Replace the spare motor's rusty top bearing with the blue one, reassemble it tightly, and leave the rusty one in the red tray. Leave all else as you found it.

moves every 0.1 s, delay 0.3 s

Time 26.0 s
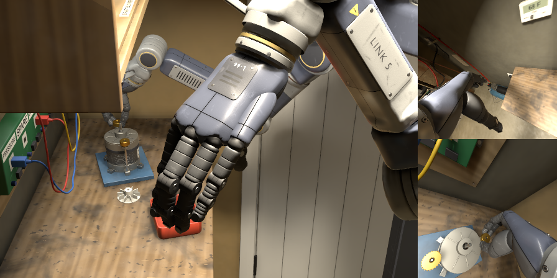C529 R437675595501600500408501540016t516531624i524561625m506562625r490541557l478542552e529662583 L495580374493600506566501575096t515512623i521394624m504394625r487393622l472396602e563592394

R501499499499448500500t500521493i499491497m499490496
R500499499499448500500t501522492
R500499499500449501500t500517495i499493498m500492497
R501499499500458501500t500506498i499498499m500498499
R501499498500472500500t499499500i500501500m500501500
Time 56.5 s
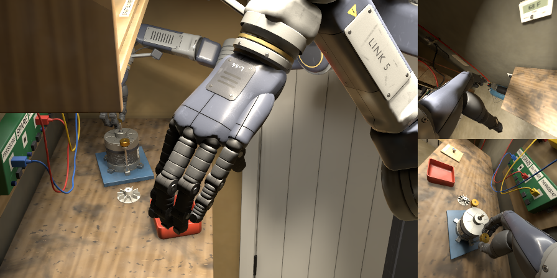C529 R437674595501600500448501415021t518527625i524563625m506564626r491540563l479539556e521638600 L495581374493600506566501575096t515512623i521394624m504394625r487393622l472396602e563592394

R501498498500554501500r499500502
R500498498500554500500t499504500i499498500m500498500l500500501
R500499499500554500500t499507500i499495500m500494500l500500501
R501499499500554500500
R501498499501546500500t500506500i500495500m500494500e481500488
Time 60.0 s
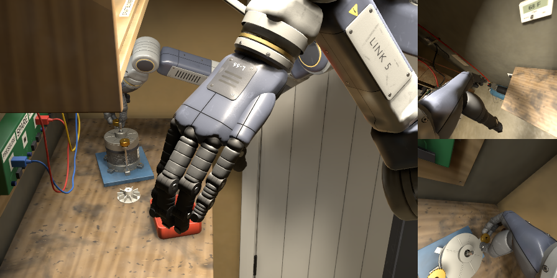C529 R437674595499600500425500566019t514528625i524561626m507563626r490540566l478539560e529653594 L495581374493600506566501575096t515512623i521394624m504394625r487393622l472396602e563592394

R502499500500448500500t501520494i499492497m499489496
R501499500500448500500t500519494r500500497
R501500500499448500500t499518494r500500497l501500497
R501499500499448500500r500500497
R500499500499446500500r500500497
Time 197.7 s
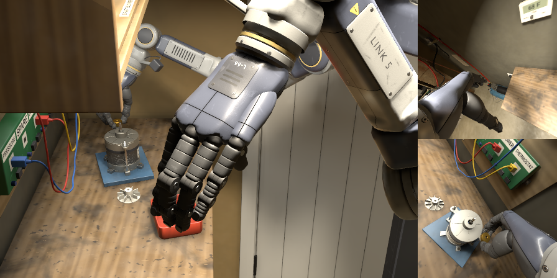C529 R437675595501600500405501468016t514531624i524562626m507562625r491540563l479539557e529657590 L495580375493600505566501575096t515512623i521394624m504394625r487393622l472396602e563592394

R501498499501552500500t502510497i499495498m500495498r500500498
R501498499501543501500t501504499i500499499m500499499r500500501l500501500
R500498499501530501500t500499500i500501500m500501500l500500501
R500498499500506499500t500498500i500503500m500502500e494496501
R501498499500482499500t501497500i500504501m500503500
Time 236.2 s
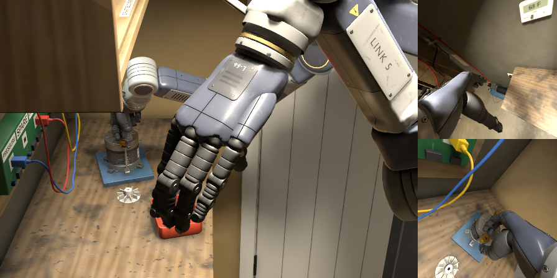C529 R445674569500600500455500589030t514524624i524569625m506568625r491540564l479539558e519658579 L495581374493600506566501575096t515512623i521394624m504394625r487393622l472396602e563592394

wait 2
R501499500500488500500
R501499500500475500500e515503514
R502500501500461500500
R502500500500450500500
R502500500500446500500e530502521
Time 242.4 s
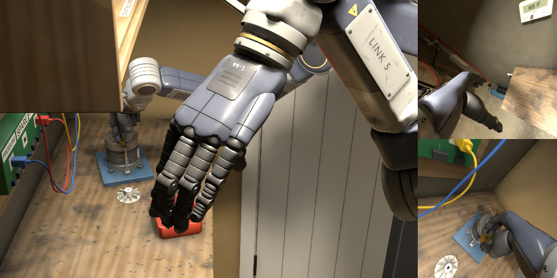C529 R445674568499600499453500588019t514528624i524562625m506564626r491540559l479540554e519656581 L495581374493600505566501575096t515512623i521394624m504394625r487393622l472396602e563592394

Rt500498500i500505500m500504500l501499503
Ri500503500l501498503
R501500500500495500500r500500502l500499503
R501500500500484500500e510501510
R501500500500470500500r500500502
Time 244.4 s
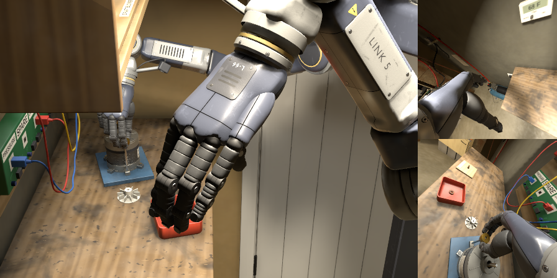C529 R445674568500600500478500403019t516528625i524562626m507561626r490540566l478539559e521641598 L495581374493600505566501575096t515512623i521394624m504394625r487393622l472396602e563592394

R502500500501552500500t501515496i499496498m499493497r500500497l501501498
R501499500500554501500t503517496i499493498m500491496e527522498
R501499499500553501500i499493498m500490496r500500497l501500497
R501499499500553500500r500500497l501500498
R501499499500553500500l501500498
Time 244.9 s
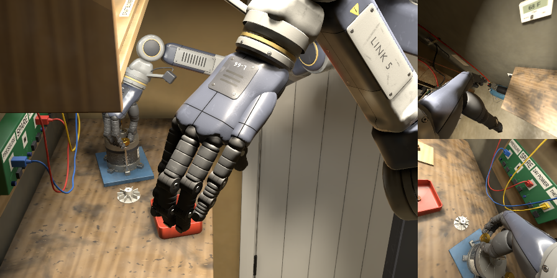C529 R445675569501600501422501437016t514530624i524561625m506561626r490540565l479539558e533649600 L495580374493600506566501575096t515512623i521394624m504394625r487393622l472396602e563592394

R501499499500554500500r500500497l500500498e484508483
R501499499500556500500
R501499499501556500500r500500497l500500498e465498478
R501499499501553500500t501510497i499496498m500494497r500500499
R501498499501542500500t500502500i500499500m500499500r500500501l500500501
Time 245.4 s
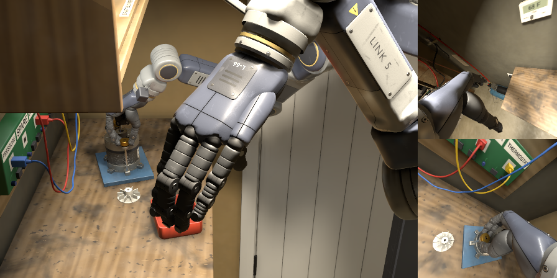C529 R445675569501600499405501532016t515530625i524561625m507561626r490540561l479539555e535657594 L495580374493600505566501575096t515512623i521394624m504394625r487393622l472396602e563592394

R501498498501526500500t500499500i500501500m500501500
R501498499500501500500t501498500i500503500m500502500e496496501
R502499500500478499500t501497500i500504500m500503499
R502500500500459499500t501495500i500506500m500506499r500500501
R502500500500449499500i500505500m500507499r500500502l500500502e533503522
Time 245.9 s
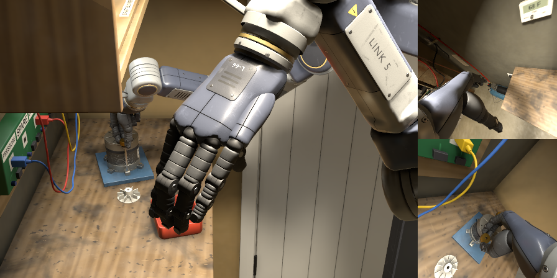C529 R445674568499600500446500584020t515528625i524562625m507564627r490540561l479539555e521656584 L495581374493600506566501575096t515512623i521394624m504394625r487393622l472396602e563592394

R502500500500445499500t500498499m500504499r500501503l501499502
R501500500500444500500r500501503l501499503
R501500500499445500500m500499500r500500502l500500502e515490519
R501499500499447500500t500501500r500500502l500500502
R501499501499447500500
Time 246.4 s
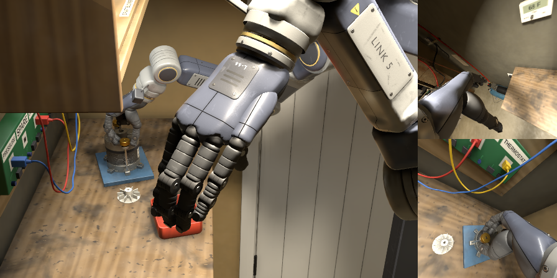C529 R445674568501600500402501520030t515524624i524568625m507570625r490540563l479539557e533656593 L495580374493600506566501575096t515512623i521394624m504394625r487393622l472396602e563592394

R501499501499446500500t500503500i500496500m500496500l500500501
R501499500499446500500t500504500i500495500m500495500r500500501
R501499499499447500500m500495500
R501498499499456500500t499504500i500495500m500495500e466475496
R501498499499470501500t499503500i500495500m500495500
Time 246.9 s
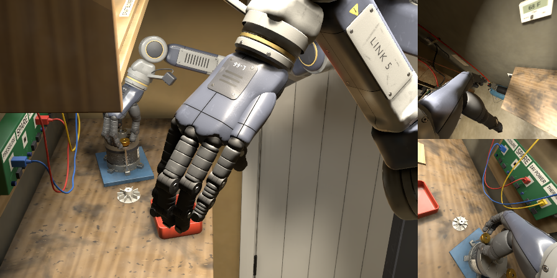C529 R445675569501600501438501421024t516526624i524566625m507566625r490541566l479539559e531646601 L495580374493600505566501575096t515512623i521394624m504394625r487393622l472396602e563592394

R501498500500494501500t499499500i500495500m500495500
R502499500501518500500t500501500i500499500m500499500
R502500500501538500500t500508498i499498499m499498498r500500499e528518506
R502500501500550500500t501514496i499496498m499496497r500500497l501501498
R501499500500553501500t502516496i498494498m499493497
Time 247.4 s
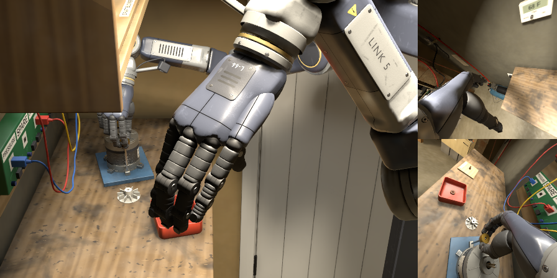C529 R445674568501600500466500406019t515527625i524560626m507561626r490541566l478539559e524642600 L495581374493600506566501575096t515512623i521394624m504394625r487393622l472396602e563592394

R501499499500553501500t503513496r500500497l501501497
R501498499500553501500i498492498m500492497r500500497
R501498499500554500500l500500498e499511490
R501499499500554500500t502513497r499500497l500500498
R501498500500555500500
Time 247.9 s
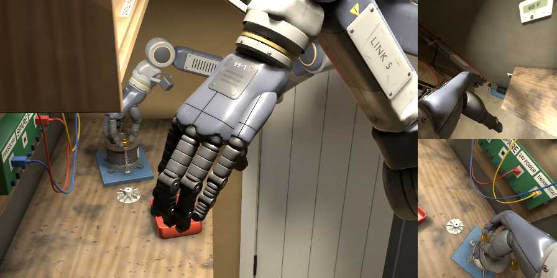C529 R445675569500600500404500474016t515530624i523561625m506562625r491541562l479540556e538653599 L495580374493600506566501575096t515512623i521394624m504394625r487393622l472396602e563592394

R501498500500556500500r500500497l500501498e466500479
R501499499501556500500t501511497i499494498m500494498l500500498
R501498499501547500500t501505499i500498499m500497499r500500499l501500500
R502498499501535499500t500499500i500501500m500501500r500500501l500500501e471492481
R502498499501520499500t501498500i500502500m500502500
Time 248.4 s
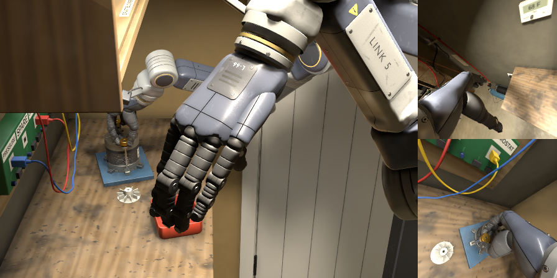C529 R445675569499600499427500569016t515530624i523561626m506562625r490541559l479540553e526656589 L495580374493600505566501575096t515512623i521394624m504394625r487393622l472396602e563592394

Rt501497500i500503500m500503500l500500501
R502499500500502499500t501496500i500504500m500503499r500500501
Ri500507500m500505499r500500502l501499502
Rt500498500i500505500m500504500r500500504l501499503
R501500500500499500500m500502500r500500504l501499503
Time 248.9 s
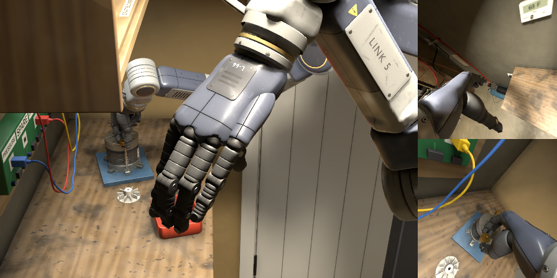C529 R445674568500600500455500589023t515527624i524564626m506565626r490541560l478540554e518654584 L495580374493600506566501575096t515512623i521394624m504394625r487393622l472396602e563592394

R501500500500490500500r500500504
R501500500500479500500l500500502
R501500501500464500500e524503519
R502500501500452499500
R502499501499446500500l500500501
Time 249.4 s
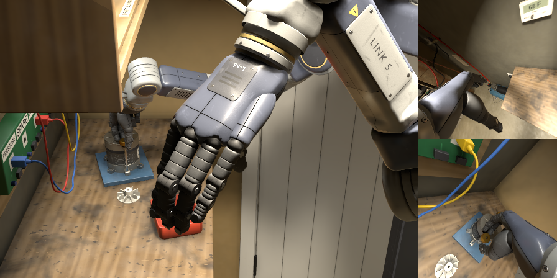C529 R445674568500600500442500581029t515525624i524569626m506569625r490540565l479539558e521655586 L495581374493600506566501575096t515512623i521394624m504394625r487393622l472396602e563592394

R502499500499444500500e529496522
R501499499500445500500
R501499500499446500500
R501499501499447500500
R500499501499447501500t500501500i500498500m500499500
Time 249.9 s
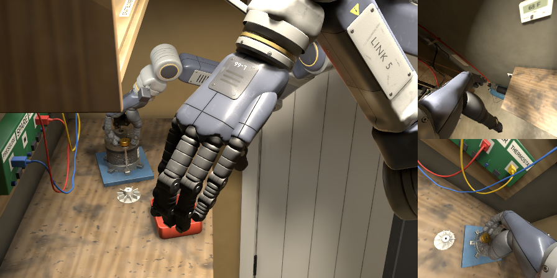C529 R445675568501600501400501497029t515525624i524569626m506569625r490540566l479539559e537654598 L495580374493600506566501575096t515512623i521394624m504394625r487393622l472396602e563592394

R501499500499446500500t500505500i500494500m500495500
R501498500499445500500e467474500
R501498499499452501500t500505500i500494500m500495500
R501498499499463501500t500504500i500494500m500495500
R501498499499484500500t500499500i500494500m500495500
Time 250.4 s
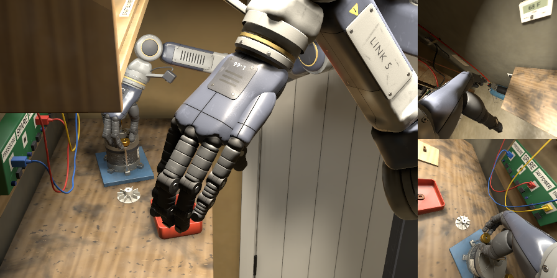C529 R445675569501600501440501420024t515527624i524566626m506566625r490540566l479539559e532646602 L495580374493600505566501575096t515512623i521394624m504394625r487393622l472396602e563592394

R501498499500509500500i500498500m500498500
R502499500501531500500t500507498i499497498m500499499e524513508
R502500501501546500500t500515496i499495498m500498498r500500497l500500498
R502500500500553501500t501518495i499493497m500495497l501500497
R501499499500554501500t502515496e525527492
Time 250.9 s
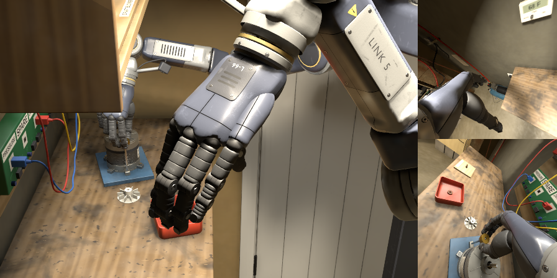C529 R445674568501600500465500406019t515526625i524560626m506561626r490540566l479539559e523640600 L495581374493600506566501575096t515512623i521394624m504394625r487393622l472396602e563592394

R501499499500553500500i498492497m499493497r500500497l501501497
R500499499500553500500t504514496
R501499499500554500500i498493498r500500497l500500498
R501498499501555500500m500494498r499500497l500500498
R501498500501556500500
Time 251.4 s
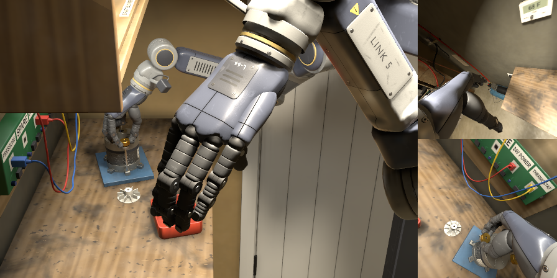C529 R445675568501600500401501485016t514530624i524560625m506562625r491540561l479540555e538654598 L495580374493600505566501575096t515512623i521394624m504394625r487393622l472396602e563592394

R501499499501556500500r500501497l500501498e463496479
R501498499501551500500t501508498i499496499m500496499r500500499l500500499
R501498499501540500500t500501500i500499500m500499500r500500501l500500501e468491482
R501498499500521500500t500499500i500501500m500501500
R502498500500496499500t501497500i500503500m500502499
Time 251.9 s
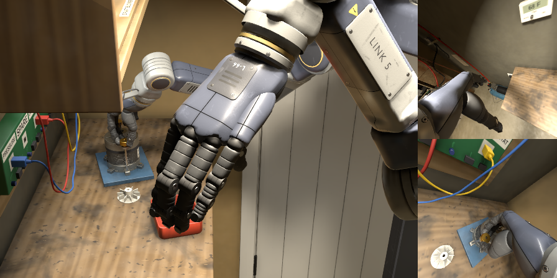C529 R445675569500600499429500570016t515530624i524561626m506562625r490541558l479540553e527656589 L495580374493600505566501575096t515512623i521394624m504394625r487393622l472396602e563592394

R502499500501473499500t501497500i500504500m500503499
R502500500500456499500t501495500i500507500m500505500r500500502l501500501e529503521
R502500500500448499500t500498500r500500503l501499503
R502500500500445500500r500500504l501498503e531498523
R501500500500445500500r500501503
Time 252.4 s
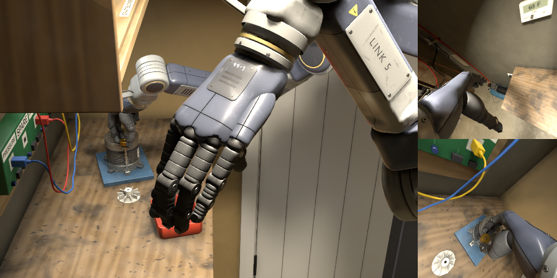C529 R445674568500600500428500570023t515527624i524564626m506565625r490540559l478540554e523655588 L495580374493600506566501575096t515512623i521394624m504394625r487393622l472396602e563592394

R501500500499446500500r500500502l500500502
R501500500499446500500r500500502
R501499501499446500500r500500502
R501499501499447500500t500505500i500493500m500495500r500500502l500500501
R501499500499446500500l500500501
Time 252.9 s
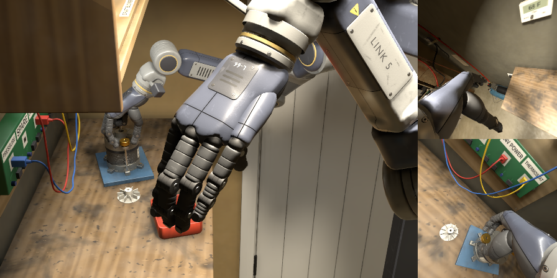C529 R445675568501600500403501476029t515525624i524569626m506569625r490541564l479538558e538653599 L495580374493600506566501575096t515512623i521394624m504394625r487393622l472396602e563592394

R501498499499448500500i500493500m500495500e464472498
R500498499499458500500i500493500m500495500
R501498499500474500500t500499500i500493500m500495500
R502499499500499501500i500498499m500495500
R502499500501523501500t500503500i499496499m500499500
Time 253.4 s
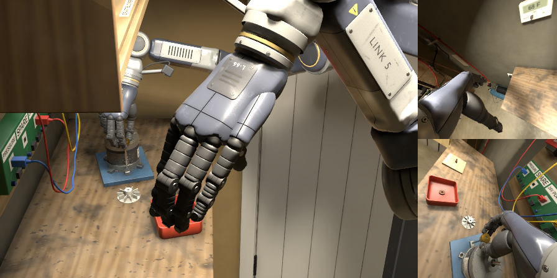C529 R445675569501600500471500404019t515528625i524562626m506563626r490540566l478539559e523639601 L495580375493600505566501575096t515512623i521394624m504394625r487393622l472396602e563592394

R502499501501541500500t501510498i499495498m500498498r500500499e530519507
R502499501500551500500t501515496i499492498m500495497r500500497l501500498
R501499500500553501500t502515496m500493497
R501499500500553501500t503515496i498491497m500491496r500500497l501501497e518526487
R501499499500554500500t503514496r500500497l501501497
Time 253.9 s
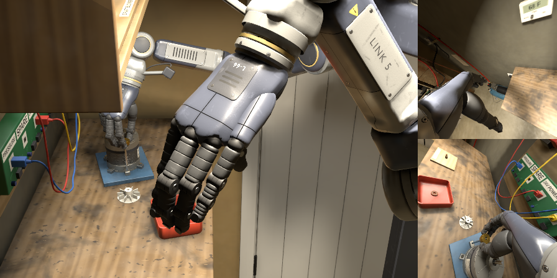C529 R445675568501600500432501427016t514529624i525559626m506562626r490540565l479539559e533646602 L495580374493600506566501575096t515512623i521394624m504394625r487393622l472396602e563592394

R501499499500554500500i497491497
R501499499500554500500r500500497l500500498
R502499500500555500500r500500497l500500498
R502498500501556500500e466499480
R502498499501554500500t502511497i499493497m500494497e460490482
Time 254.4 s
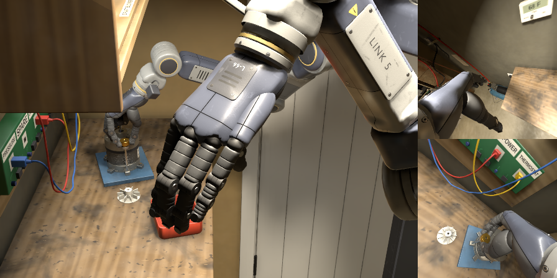C529 R445675568500600499400501508016t514530624i524559626m506561625r490540561l479540555e537655596 L495581374493600505566501575096t515512623i521394624m504394625r487393622l472396602e563592394

R502498499501545500500t501504499i500497499m500498499r500500501
R502498499501532499500t500499500i500501500m500501500l500500501
R502498499501517499500t500498500i499502500m500502500
Rt500497500i499503500m500503500
R502499499500501499500t500496500i499504500m500504500
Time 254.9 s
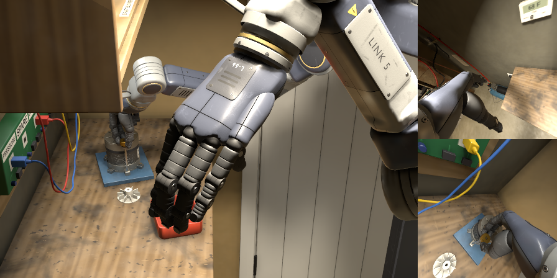C529 R445675569499600499450500587018t514529624i525560626m506562626r491540560l479540554e520655585 L495580374493600505566501575096t515512623i521394624m504394625r487393622l472396602e563592394

Rt501496500i500509499m500506499r500500502l500500502
R501500500500500500500t501498500i500509499m500504500r499501503l501499503
Rt501500500i500505499m500502500r500500504
R501500500500496500500i500501500r500501503l500499502e502498505
R501500500500485500500i500498500r500500502l500500502
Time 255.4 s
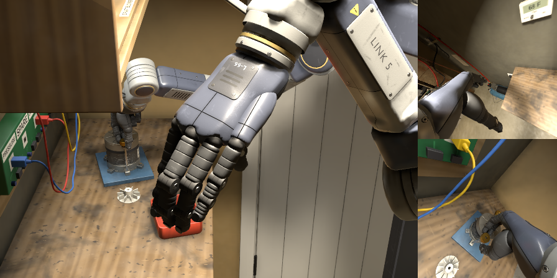C529 R445674568500600500455500589030t514524624i524569625m506568625r490540562l479539556e518654583 L495580374493600506566501575096t515512623i521394624m504394625r487393622l472396602e563592394

R501500501500471500500r500500502
R502500501499457499500e530504521
R502499501499449500500l500500501
R502499500499445500500e532499523
R501499499500445500500
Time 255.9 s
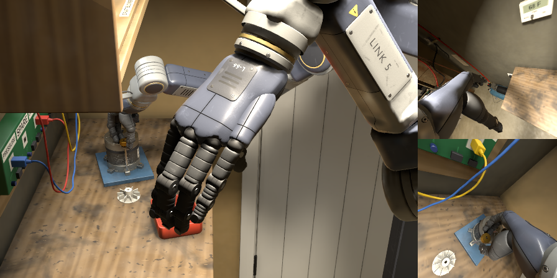C529 R445675568500600500429500571030t515525624i524569625m506569625r490541565l479539559e523655587 L495581374493600506566501575096t515512623i521394624m504394625r487393622l472396602e563592394

R500499500500446501500
R500499500499447501500
R501499501499447500500
R501499501499447500500t500505500i500496500m500495500e481477508
R501498500499446500500
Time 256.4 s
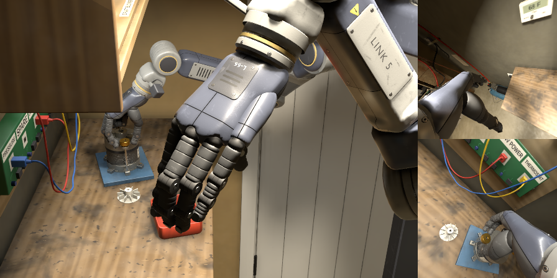C529 R445675568501600501405501468029t515525624i524569625m506569625r490540566l479539559e537652600 L495580374493600506566501575096t515512623i521394624m504394625r487393622l472396602e563592394

R501498499499447500500t500505500i500495500m500494500
R501498499499456500500t500504500i500495500m500494500
R501498499499472501500t500499500i500495500m500494500
R501498499500497501500i500495500m500499500
R502499499501520500500i500495500e516508506
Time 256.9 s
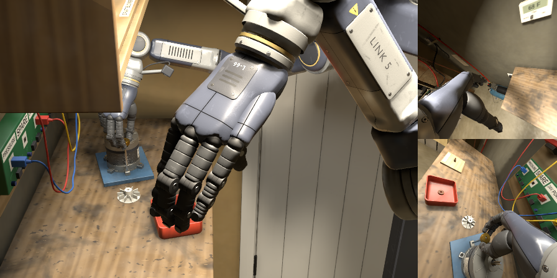C529 R445675569501600500470500405020t515528625i524564625m506563626r490540566l479539559e523640600 L495580374493600505566501575096t515512623i521394624m504394625r487393622l472396602e563592394

R502500501501539500500t500503499i500499500m500498499
R502500501500551500500t501509498i499498499m500495498
R502499500500554501500t501513497i499496498m499492497r500500497l501501498
R501499499500553501500t501515496i498493497m499490496e519526489
R501499499500553500500m499489496l501501497
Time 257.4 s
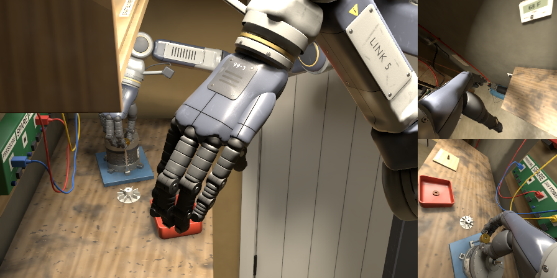C529 R445675568501600501441501419019t515527624i524561626m507562626r490540566l479539559e528643602 L495580374493600506566501575096t515512623i521394624m504394625r487393622l472396602e563592394

R501498500500554500500r500500497l500500497
R501499500501554500500
R501499500501555500500r499500497l500500498
R502499502501556500500t501512497i500496499m500490496r499500497l500501498e468500479
R502499501500555500500t501510497i500497499m500491496r500500498l500500498e462492481
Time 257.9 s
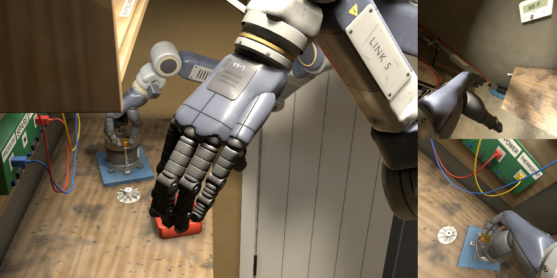C529 R445675568501600499401501515016t515530624i523559624m506562626r491540561l479540555e535656595 L495580374493600505566501575096t515512623i521394624m504394625r487393622l472396602e563592394

R503499500500546500500t500504499i500498499m500496498r501500500l501500500
R503498500501533500500t499499500i499500500m499500500r501500502l500500501
R503499500501509499500t499498500i499502500m499502500l500500502e491495496
R502499500500484499500t499496500i499503500m500503500
R502499500500463499500t500495500i500504500m500504500
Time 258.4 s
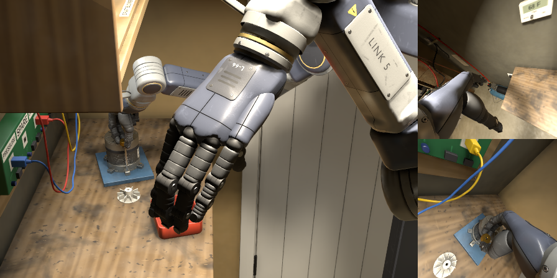C529 R445675568499600499445500583017t516530624i524560625m506563626r491540559l479540554e522655586 L495581374493600505566501575096t515512623i521394624m504394625r487393622l472396602e563592394

R502500500500450499500i500506500m500506499r499500502l500500502e533503524
R502500500500445500500t500499500m500504499l501499502
R501500500499444500500i500504500m500502499l501499503
R501500500499445500500r500500502e519490520
R500499500499446500500r500500502l500500502
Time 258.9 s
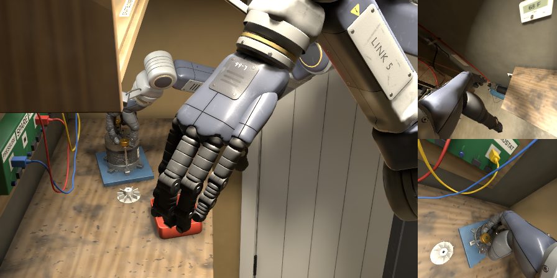C529 R445675568501600500411501546028t515524624i523566625m506568626r491540562l478540556e529655591 L496580374493600506566501575096t515512623i521394624m504394625r487393622l472396602e563592394

R501499500499446500500r500500502
R501498501499446501500t500501500m500498500r500500502
R501498501499446501500t500505500i500497500m500495500
R501498500499445500500
R500498499499452500500t500504500i500497500m500495500
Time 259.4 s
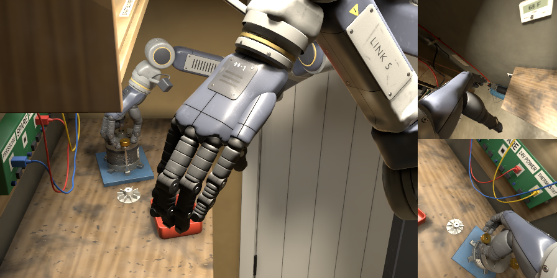C529 R445675568501600501414502449029t515525624i523568625m506569625r490540565l479539559e537650601 L495580374493600505566501575096t515512623i521394624m504394625r487393622l472396602e563592394

R500498499499465501500t500504500i500497500m500495500e471479494
R501498499499487501500t500499500i500497501m500495500
R502499500500511500500i500497501m500495500
R502500500501533500500i500496500m500495500
R502500500501548500500i500494500m500500499e534521506
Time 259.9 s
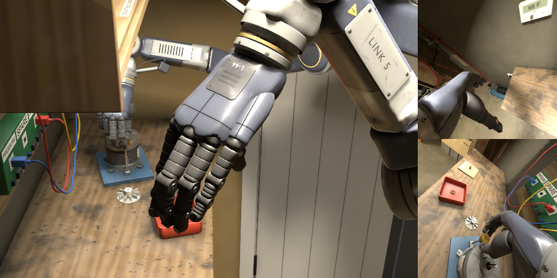C529 R445675568500600500478500402020t515528625i523565625m506562625r490540566l479539559e522639600 L495581374493600505566501575096t515512623i521394624m504394625r487393622l472396602e563592394

R502499500500553501500t500501500i500494500
R502499500500554501500t500503499i500499499m500496498e524527492
R501499500500554501500t501509498i499497498m500493498r500500499l500500499
R500499501500554500500t501514497i499495498m500490497r500500497l500500497
R501499501501554500500t501515496i499494498m500489496l501500497
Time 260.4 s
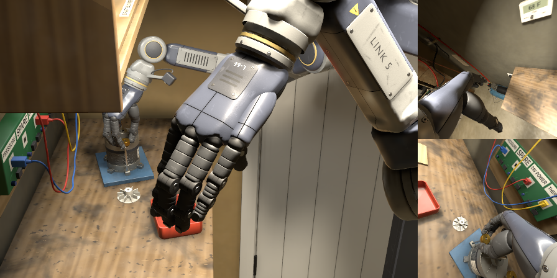C529 R445675568501600500413501450019t515527625i524559626m506562626r490540566l479539559e536650601 L495580374493600506566501575096t515512623i521394624m504394625r487393622l472396602e563592394

R502499501501555500500r500500497
R502499501500555501500t500513496m499488495r500500497l501501498
R502499502501556500500m498488495l501501498e464495479
R503499501501550499500t501506499i499498500m499494498r500500499l500500499e462489482
R503499501501539499500t499500500i499500500m501500500r500500502l500499501
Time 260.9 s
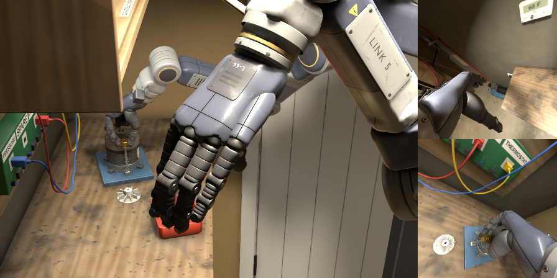C529 R445675568500600499407500537015t514530624i524558625m508563627r490540563l479539556e534656594 L495581374493600505566501575096t515512623i521394624m504394625r487393622l472396602e563592394

R503499501500525499500t500498500i500501500m501501500r500500502
R504499501500512499500t500497500i500503500m501502500
Rt500496500i500503500m500503500
Rt500495500i500507499m500507499r500500501l500500501
Rt500498500i500507499m499505499r500500502l500500502
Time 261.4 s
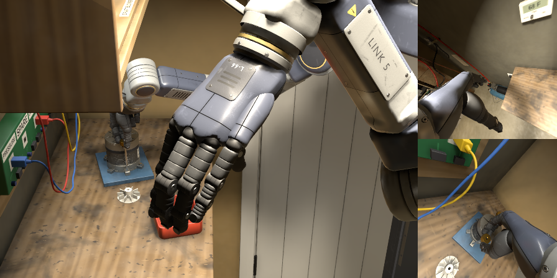C529 R445675569500600500455500589020t515528624i524561626m508565627r491540563l479539556e518654584 L495581374493600506566501575096t515512623i521394624m504394625r487393622l472396602e563592394

R500500499i500507499
R500500500500498500500i500502500m499502499r500500502l500500502
R501500501500488500500
R501500501500476500500l500500501e517502515
R501500501499462500500
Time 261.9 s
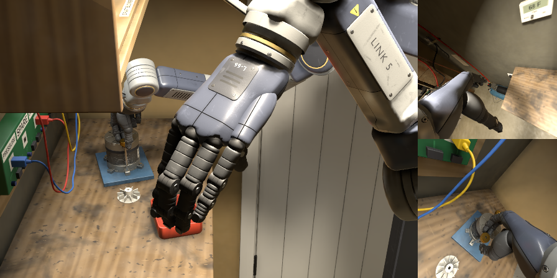C529 R445674568500600500454500589030t514525624i524570625m507569626r491540565l479539558e518654584 L495580374493600506566501575096t515512623i521394624m504394625r487393622l472396602e563592394

R501500501499450500500e534503524
R502499500499445500500m500499500
R502499499500444500500e528495521
R501499499500445500500
R500499500499447500500
